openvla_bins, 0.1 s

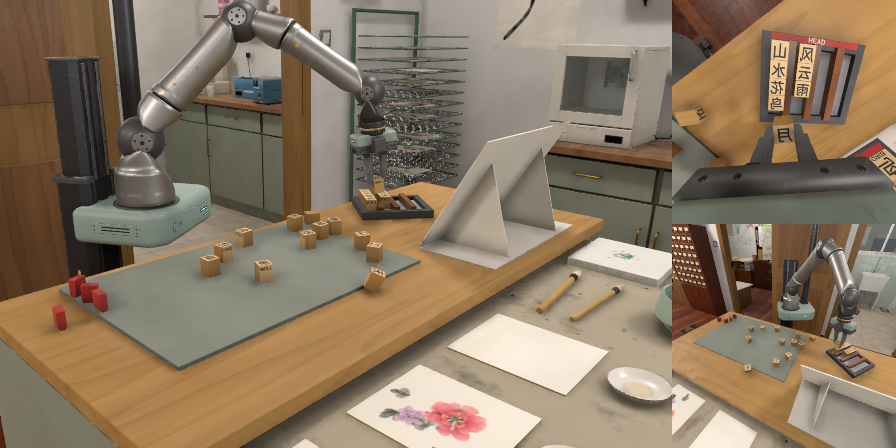R 106 -119 1553, 10 93 34, 94 -20 26, 27. Base. Camera 468, 1 -95 -30

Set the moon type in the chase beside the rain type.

134 128 135 128 140 130 0 128 128 128
